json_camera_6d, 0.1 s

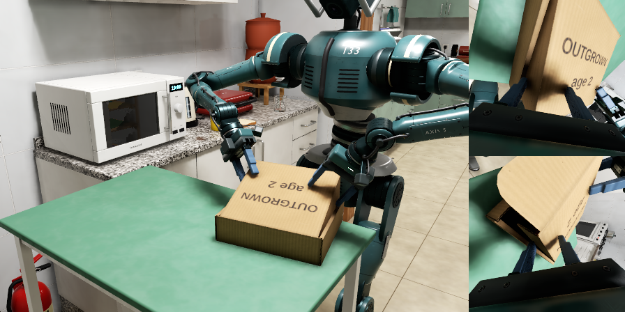R 40 53 1121, 32 86 -39, 50 -51 -70, 45. L 233 90 1029, -45 67 60, -82 -57 2, 76. Base. Camera 528, 0 -95 -32
{"right": {"position": [0.040, 0.053, 1.121], "rotation": [0.803, -0.031, 0.595, 0.499, -0.509, -0.701], "gripper": 0.045}, "left": {"position": [0.233, 0.090, 1.029], "rotation": [-0.357, 0.482, -0.800, -0.821, -0.570, 0.023], "gripper": 0.076}, "base": [0.000, 0.000, 0.000]}

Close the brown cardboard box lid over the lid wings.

{"right": {"position": [0.035, 0.052, 1.124], "rotation": [0.804, -0.031, 0.594, 0.499, -0.509, -0.701], "gripper": 0.045}, "left": {"position": [0.237, 0.091, 1.027], "rotation": [-0.356, 0.483, -0.800, -0.822, -0.570, 0.021], "gripper": 0.076}, "base": [0.000, 0.000, 0.000]}
